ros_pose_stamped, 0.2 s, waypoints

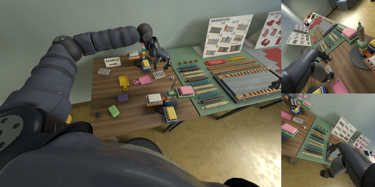R 430 -400 1100, 0 0 -100, 97 25 0, 70, tips 15 4 125, 23 89 126, 6 89 125, -10 40 66, -22 39 59. L 566 41 982, 1 1 -100, -44 90 0, 38, tips 15 -21 124, 23 -73 125, 6 -73 125, -10 -40 66, -21 -39 59. Base. Head 18 57. Camera 116 21 1376, 51 17 -84, 31 -95 0
right_pose: {position: {x: 0.4296, y: -0.4004, z: 1.1001}, orientation: {x: 0.610, y: 0.792, z: 0.000, w: 0.003}}
right_gripper: {position: 0.0698}
right_thumb: {thumb_x: 0.0153, thumb_y: 0.0044, thumb_z: 0.1246}
right_index: {index_x: 0.0234, index_y: 0.0892, index_z: 0.1256}
right_middle: {middle_x: 0.0064, middle_y: 0.0890, middle_z: 0.1255}
right_ring: {ring_x: -0.0099, ring_y: 0.0404, ring_z: 0.0662}
right_little: {little_x: -0.0216, little_y: 0.0388, little_z: 0.0595}
left_pose: {position: {x: 0.5663, y: 0.0406, z: 0.9817}, orientation: {x: -0.223, y: 0.975, z: 0.002, w: 0.005}}
left_gripper: {position: 0.0377}
left_thumb: {thumb_x: 0.0152, thumb_y: -0.0205, thumb_z: 0.1243}
left_index: {index_x: 0.0233, index_y: -0.0735, index_z: 0.1253}
left_middle: {middle_x: 0.0060, middle_y: -0.0731, middle_z: 0.1252}
left_ring: {ring_x: -0.0101, ring_y: -0.0401, ring_z: 0.0658}
left_little: {little_x: -0.0215, little_y: -0.0392, little_z: 0.0594}
base: {forward: 0.0000, left: 0.0000, turn_left: 0.000}
head: {pan: 0.314, tilt: 1.001}

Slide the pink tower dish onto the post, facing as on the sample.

right_pose: {position: {x: 0.4294, y: -0.4005, z: 1.0997}, orientation: {x: 0.610, y: 0.792, z: 0.000, w: 0.003}}
right_index: {index_x: 0.0233, index_y: 0.0894, index_z: 0.1256}
right_middle: {middle_x: 0.0063, middle_y: 0.0884, middle_z: 0.1255}
right_ring: {ring_x: -0.0099, ring_y: 0.0405, ring_z: 0.0660}
right_little: {little_x: -0.0214, little_y: 0.0387, little_z: 0.0596}
left_pose: {position: {x: 0.5623, y: 0.0728, z: 0.9585}, orientation: {x: -0.094, y: 0.996, z: 0.001, w: 0.005}}
left_gripper: {position: 0.0380}
left_thumb: {thumb_x: 0.0153, thumb_y: -0.0202, thumb_z: 0.1243}
left_index: {index_x: 0.0233, index_y: -0.0737, index_z: 0.1253}
left_middle: {middle_x: 0.0060, middle_y: -0.0732, middle_z: 0.1252}
left_ring: {ring_x: -0.0099, ring_y: -0.0402, ring_z: 0.0657}
left_little: {little_x: -0.0210, little_y: -0.0391, little_z: 0.0586}
base: {forward: -0.0002, left: 0.0000, turn_left: 0.000}
